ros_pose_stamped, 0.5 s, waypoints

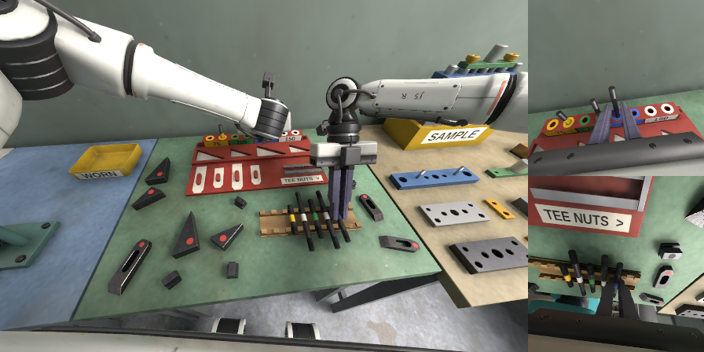R 371 -161 25, -57 -7 -82, 12 -99 0, 11. L 652 44 76, 81 13 -57, 16 -99 0, 21. Base. Head 3 48. Camera 149 4 393, 67 3 -74, 5 -100 0
right_pose: {position: {x: 0.3715, y: -0.1610, z: 0.0245}, orientation: {x: 0.952, y: 0.060, z: -0.300, w: 0.018}}
right_gripper: {position: 0.0109}
left_pose: {position: {x: 0.6524, y: 0.0440, z: 0.0763}, orientation: {x: -0.882, y: -0.072, z: -0.464, w: 0.037}}
left_gripper: {position: 0.0209}
base: {forward: 0.0000, left: 0.0000, turn_left: 0.000}
head: {pan: 0.051, tilt: 0.836}

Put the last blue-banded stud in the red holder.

right_pose: {position: {x: 0.3752, y: -0.1591, z: 0.0440}, orientation: {x: 0.955, y: 0.060, z: -0.290, w: 0.018}}
right_gripper: {position: 0.0000}
left_pose: {position: {x: 0.5921, y: 0.0604, z: 0.0803}, orientation: {x: -0.924, y: -0.062, z: -0.377, w: 0.028}}
head: {pan: 0.049, tilt: 0.836}
